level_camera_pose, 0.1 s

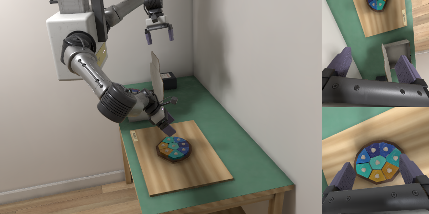R 2 737 1271, 61 79 2, 3 0 -100, 94. L -25 422 1521, 12 96 -25, -96 18 23, 94. Base. Camera 877, -2 45 89, 100 5 0
R501684568561579502503500400094 L494605630512596475404518523094 B500500500

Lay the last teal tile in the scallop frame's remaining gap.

R500683568561579500500500400094
